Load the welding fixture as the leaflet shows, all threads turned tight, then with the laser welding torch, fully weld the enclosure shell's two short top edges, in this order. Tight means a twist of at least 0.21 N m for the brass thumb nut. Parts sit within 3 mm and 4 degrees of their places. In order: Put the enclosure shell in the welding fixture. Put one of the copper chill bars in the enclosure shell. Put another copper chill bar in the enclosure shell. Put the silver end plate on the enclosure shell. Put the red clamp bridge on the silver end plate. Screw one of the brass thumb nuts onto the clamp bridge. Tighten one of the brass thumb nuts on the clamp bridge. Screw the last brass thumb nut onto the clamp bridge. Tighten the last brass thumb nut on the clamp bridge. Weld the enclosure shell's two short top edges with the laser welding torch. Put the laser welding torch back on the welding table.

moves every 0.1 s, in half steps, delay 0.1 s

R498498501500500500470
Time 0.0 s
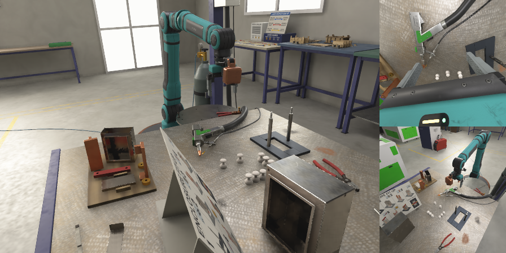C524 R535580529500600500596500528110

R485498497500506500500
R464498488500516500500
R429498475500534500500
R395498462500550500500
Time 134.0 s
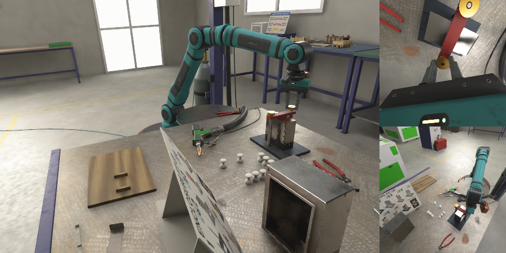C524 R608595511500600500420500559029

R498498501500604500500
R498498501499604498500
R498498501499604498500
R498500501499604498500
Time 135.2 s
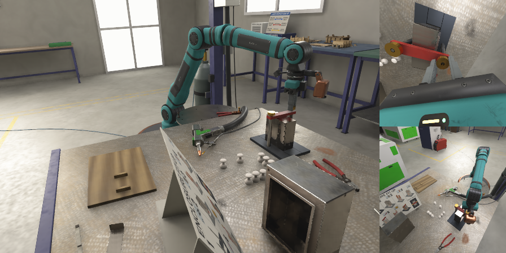C524 R608596511500600500567500574029

R498498501500604500500
R498498501500604500500
R497498500500604500500
R497498500500604500500
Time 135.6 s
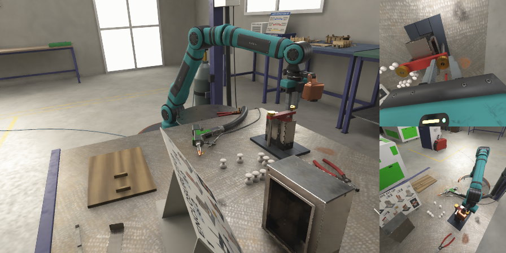C524 R608596511500600500596500528029

R497498500500606500500
R497498500500606500500
R497498500500604500500
R497498500500604500500
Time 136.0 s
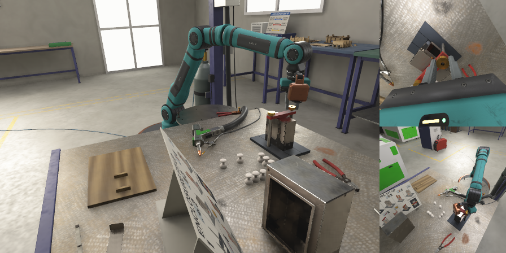C524 R608596511500600500596500472029

R497498500500604500500
R497498500500604500500
R497498500500604500500
R497498500500604500500
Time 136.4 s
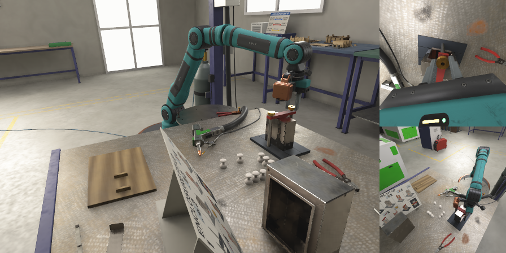C524 R608596511500600500567500426029

R497498500500604500500
R497498500500604500500
R497498500500604500500
R496498501500604500500
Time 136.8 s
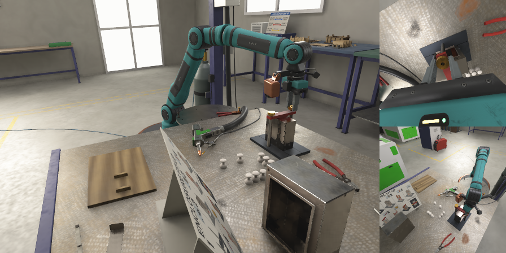C524 R608596511500600500518500402029

R496498501500604500500
R496498501500604500500
R496498501500600500500
R496498501500574500500
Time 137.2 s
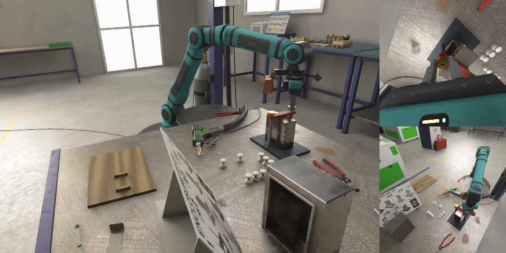C524 R608596511500600500463500407029

hold
hold
hold
hold
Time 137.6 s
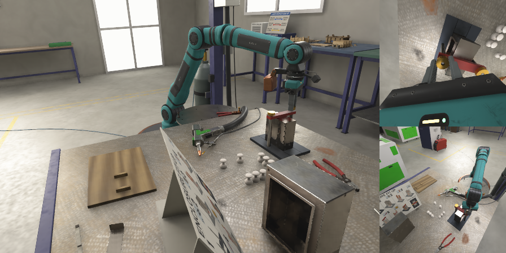C524 R608596511500600500441500419029

hold
R497496503500456500510
R497496503500412500508
R497494503500370500500
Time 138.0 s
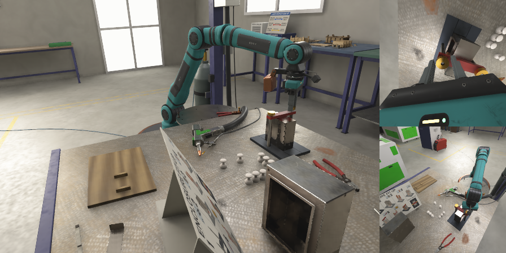C524 R608596511500600500448500415039

R498494501500352500500
R498496501500346500500
R498496501500344500500
R498496501500344500500
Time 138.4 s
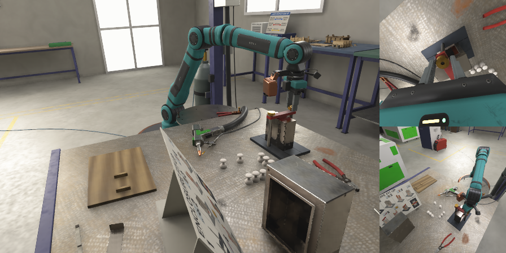C524 R608596511500600500521500402037

R498496501498344501500
R498496501499344498500
R497496503499344498500
R497496503499344498500
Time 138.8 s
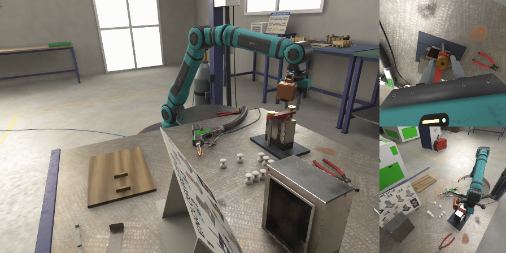C524 R608595511500600500587500450037

R496496501499344498500
R498498501500344500500
R498498501500344500500
R498498501500344500500
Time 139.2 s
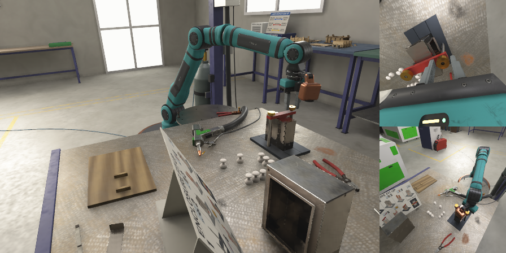C524 R608595511500600500595500530037

R498496501499344498500
R496496501499344498500
R496496501500344500500
R496496501500344500500
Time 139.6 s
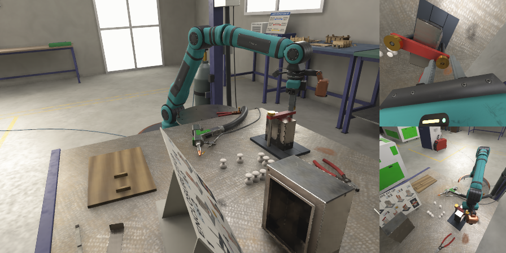C524 R608595511500600500542500591037

R498496501500344500500
R498496501502342499500
R498496501500342500500
R498498501500344500500
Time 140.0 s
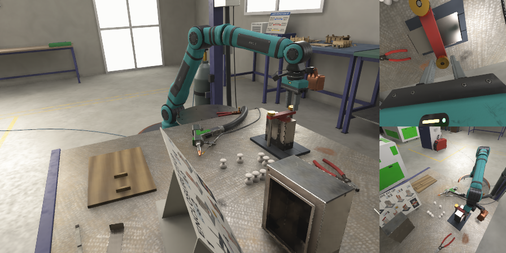C524 R608595511500600500461500592037

R498498501500344500500
R498498501501344502500
R498496501501344502500
R498496501500344500500
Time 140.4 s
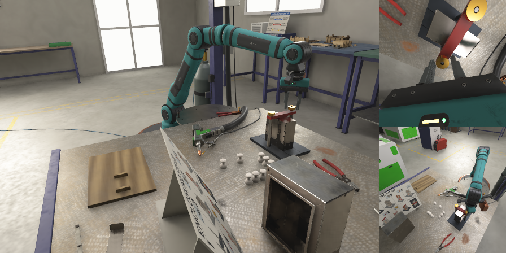C524 R608596511500600500405500533037

R498496501500348500500
R497496503500386500500
R497496500500436500463
R498498501500512500500
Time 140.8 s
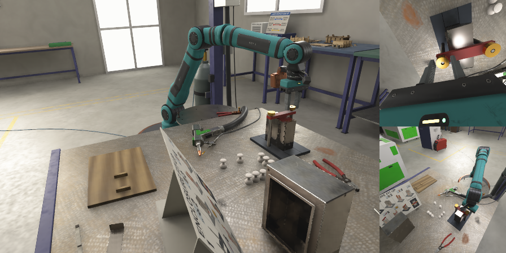C524 R608595511500600500408500460037

R498498501500578500500
R498498501500624500500
R498498501500648500500
R498498501500654500500
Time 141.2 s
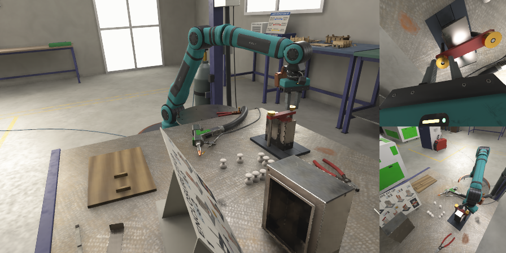C524 R608595511500600500400500494029

R497498500500656500500
R497498500500656500500
R497498500500656500500
R496498501500656500500
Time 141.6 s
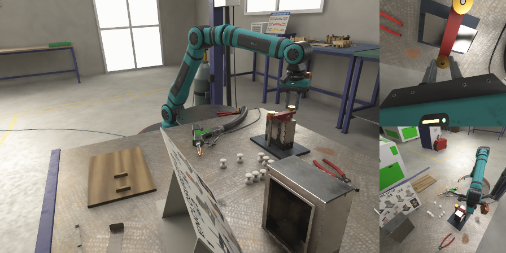C524 R608596511500600500428500570029

R497498503500656500500
R497498503500656500500
R497498503500658500500
R497498503500658500500
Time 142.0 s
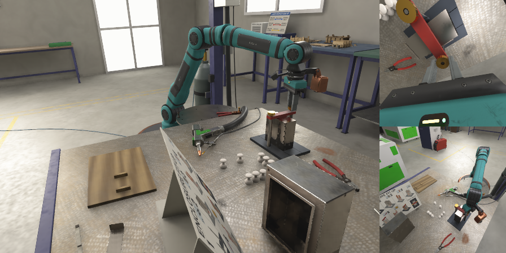C524 R608596511500600500503500600029

R497498503500656500500
R497498503500656500500
R497498503500656500500
R497498503500656500500
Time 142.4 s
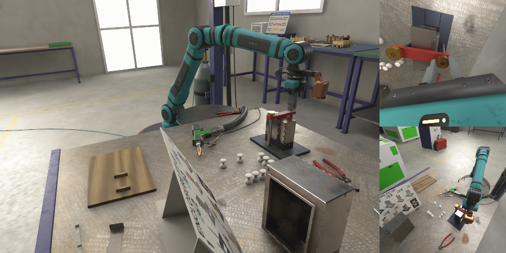C524 R608596511500600500583500556029

R497498503500656500500
R497498503500656500500
R497498503500656500500
R497498503500656500500
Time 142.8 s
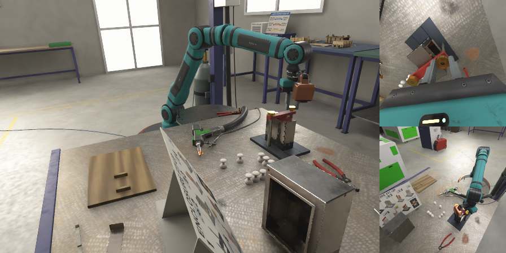C524 R608596511500600500599500487029

R497498503500656500500
R497498503500656500500
R497498503500656500500
R498498501500658500500
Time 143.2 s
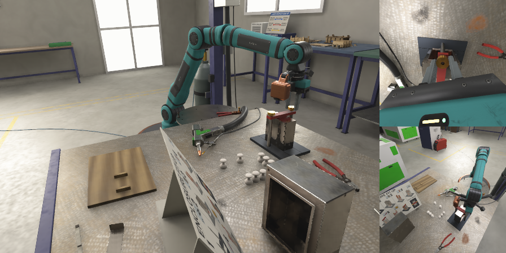C524 R608596511500600500557500418029

R498498501500658500500
R498498501500658500500
R498498501500652500500
R498498501500614500500
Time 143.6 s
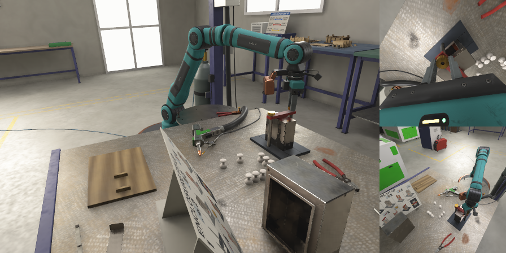C524 R608596511500600500477500403029

R498498501500568500500
hold
hold
hold
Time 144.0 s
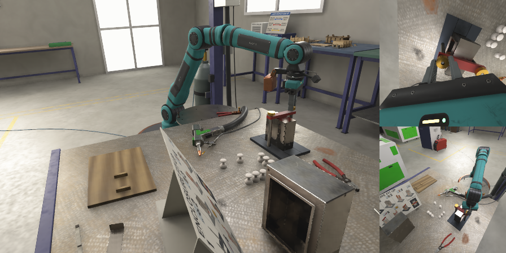C524 R608596511500600500442500419029

hold
R498498501500454500510
R498500501500408500508
R498500501500368500500
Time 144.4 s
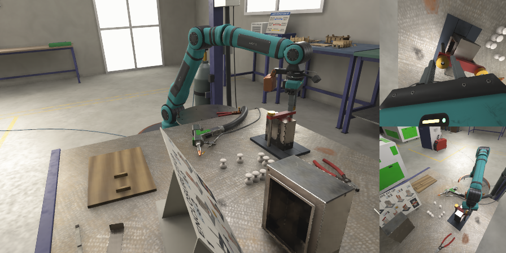C524 R608596511500600500449500414039

R497498503499352498500
R497496503499346498500
R497496503499344498500
R498496501500344500500
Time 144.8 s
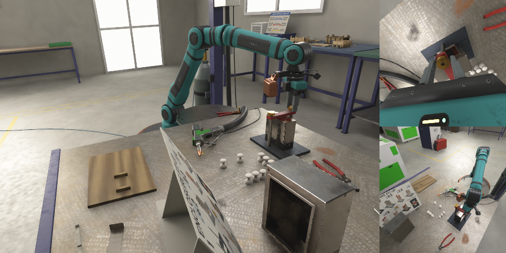C524 R608596511500600500523500403037

R498496501500344500500
R498496501500344500500
R497496500499344498500
R496496501499344498500
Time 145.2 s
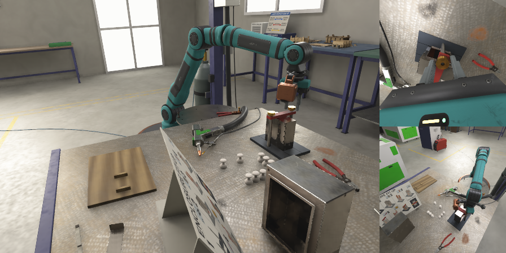C524 R608596511500600501588501452037

R496496501499344498500
R497496503499344498500
R498496501500344500500
R498496501500344500500
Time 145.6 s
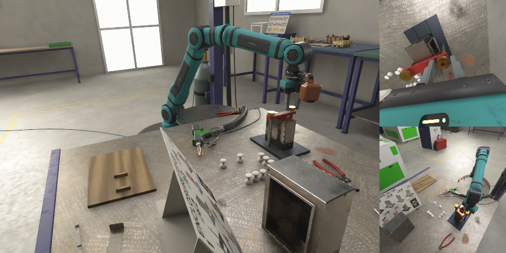C524 R608596511500600500595500532037

R498498501500344500500
R498498501500344500500
R498496501500344500500
R498496501502344499500
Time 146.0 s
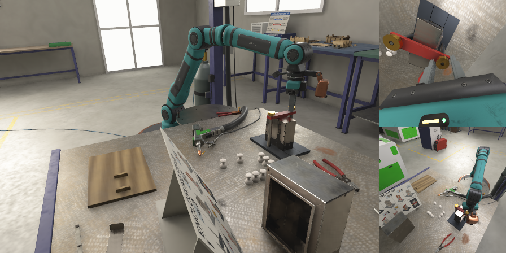C524 R608596511499600500540500592037

R497496500502344499500
R496496501502344499500
R497498500500344500500
R498496501500344500500
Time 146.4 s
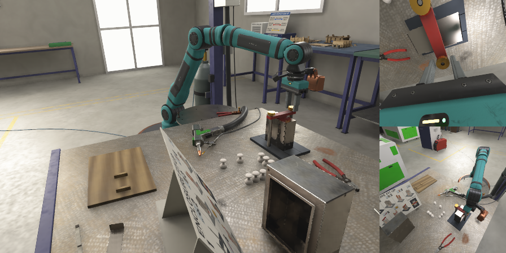C524 R608596511500600500459500591037

R498496501500344500500
R498496501500344500500
R498496501500344500500
R498498501500344500500
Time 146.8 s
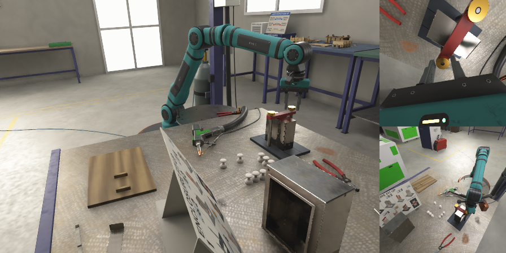C524 R608596511500600500402500521037

R498498501500350500500
R498498501500390500500
R497496503500442500463
R497496503500520500500
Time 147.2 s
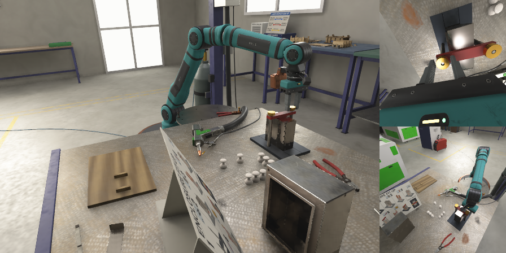C524 R608596511500600500409500460033

R497496503500584500500
R497496503500628500500
R497496503500648500500
R497496503500656500500
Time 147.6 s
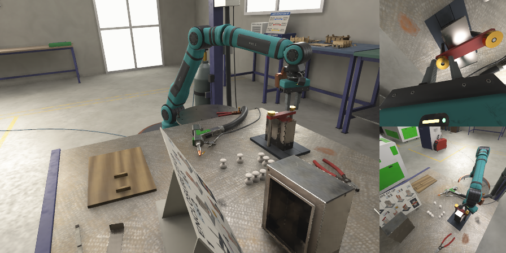C524 R608596511500600500400500496029

R497496503500658500500
R497496503500658500500
R497496503500658500500
R498496501500658500500
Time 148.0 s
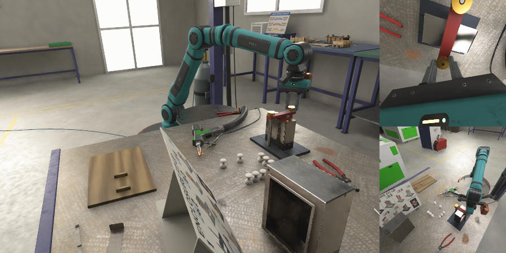C524 R608596511500600500429500571029

R498496501500658500500
R498496501500658500500
R498496501500658500500
R498496501500658500500
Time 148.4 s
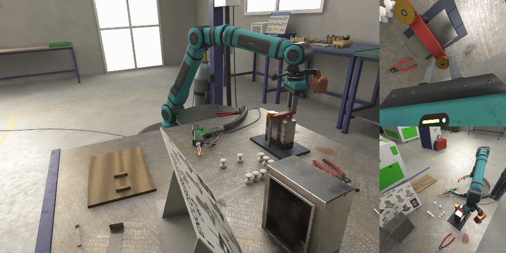C524 R608596511500600500506500600029

R498496501500656500500
R498496501500656500500
R498496501499656498500
R498496501499656498500
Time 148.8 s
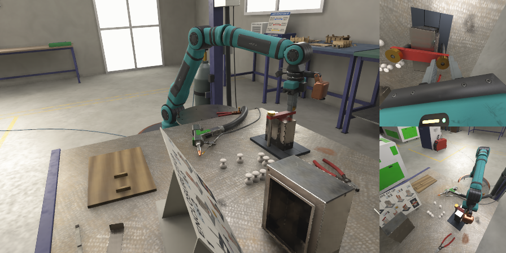C524 R608596511500600500578500563029

R498496501499656498500
R498496501499656498500
R498496501500656500500
R498496501500656500500
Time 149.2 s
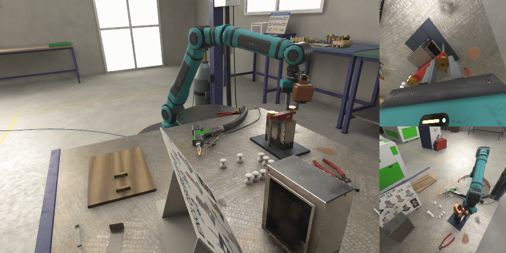C524 R608596511500600500599500485029

R498496501500656500500
R498496501500658500500
R498496501500658500500
R497496503500658500500
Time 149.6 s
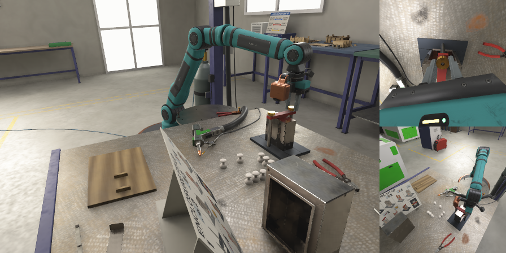C524 R608596511500600500555500417029

R497496503500656500500
R497496503500656500500
R497496503500648500500
R497496503500610500500
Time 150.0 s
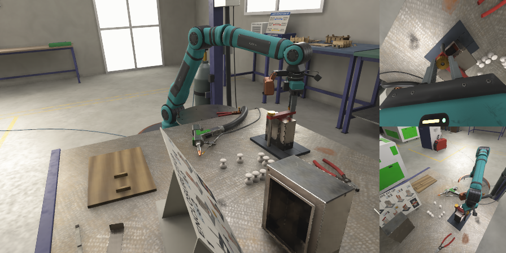C524 R608596511500600500475500403029

R497496503500564500500
hold
hold
R497496503500502500500
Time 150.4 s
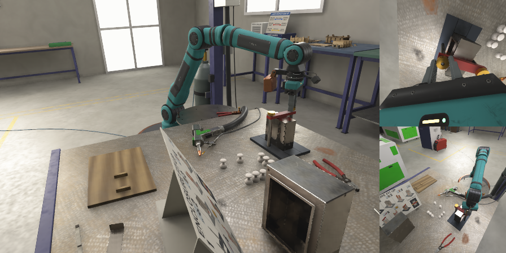C524 R608596511500600500441500419029

hold
hold
R497496503500454500510
R497496503500406500508
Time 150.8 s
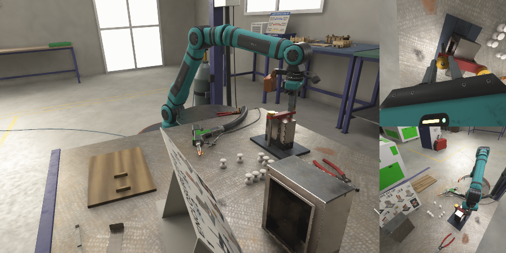C524 R608596511500600500441500419031

R498496501500366500500
R497496500500350500500
R498496501500346500500
R498496501500344500500
